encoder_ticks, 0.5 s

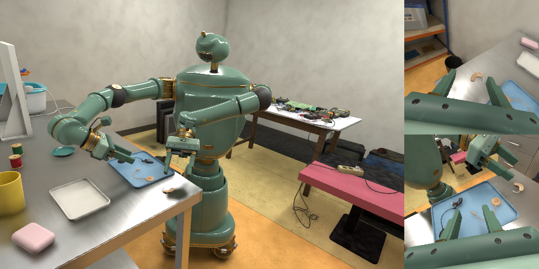R joints 106 36 -114 35 -75 139 -170, 570 -292 66, -38 73 -56, 89 46 0, 45. L joints 112 -8 -111 80 -161 82 78, 629 -118 55, 84 -9 -53, -11 -99 0, 65. Torso joints 240. Camera 1275 -68 445, -93 3 -37, 0 100 7
3253,2454,753,2446,1197,3630,118,45,3323,1952,782,2960,212,2987,2935,65,240

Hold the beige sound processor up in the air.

3241,2472,774,2495,1221,3568,174,23,3326,1949,756,2942,239,2913,2953,25,240
